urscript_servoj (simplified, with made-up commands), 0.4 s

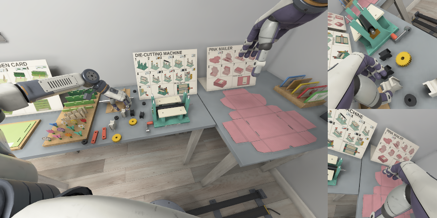R joints 123 42 -80 109 -90 98 -113, 481 -137 405, 0 0 -100, 100 0 0, 96, tips 15 -12 123, 21 106 124, 4 106 125, -13 107 122, -28 104 102. L joints 96 70 -110 89 128 -57 -70, 520 357 59, 0 0 -100, -30 96 0, 34, tips 15 -22 124, 21 -71 126, 4 -71 125, -12 -71 122, -28 -74 109. Torso joints 628. Base. Camera 128 18 540, 67 16 -72, 23 -97 0
right: servoj([2.1541, 0.7279, -1.3933, 1.9041, -1.5703, 1.7142, -1.9691])
right: rq_move(0)
right: set_thumb([0.015, -0.012, 0.123])
right: set_index([0.021, 0.106, 0.124])
right: set_middle([0.004, 0.106, 0.125])
right: set_ring([-0.013, 0.107, 0.122])
right: set_little([-0.028, 0.104, 0.102])
left: servoj([1.6687, 1.2274, -1.9190, 1.5514, 2.2358, -1.0025, -1.2172])
left: rq_move(165)
left: set_thumb([0.015, -0.022, 0.124])
left: set_index([0.021, -0.071, 0.126])
left: set_middle([0.004, -0.071, 0.125])
left: set_ring([-0.012, -0.071, 0.122])
left: set_little([-0.028, -0.074, 0.109])
set_torso([0.628])
set_base([0.000, 0.000, 0.0000])

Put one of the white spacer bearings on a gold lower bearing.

right: servoj([2.1489, 0.7319, -1.3957, 1.9143, -1.5745, 1.7097, -1.9634])
left: servoj([1.6189, 1.2207, -1.9369, 1.5474, 2.2472, -0.9458, -1.2594])
left: rq_move(199)
left: set_thumb([0.015, -0.027, 0.124])
left: set_index([0.021, -0.061, 0.126])
left: set_middle([0.004, -0.063, 0.125])
left: set_ring([-0.012, -0.061, 0.122])
left: set_little([-0.028, -0.066, 0.109])
set_torso([0.631])
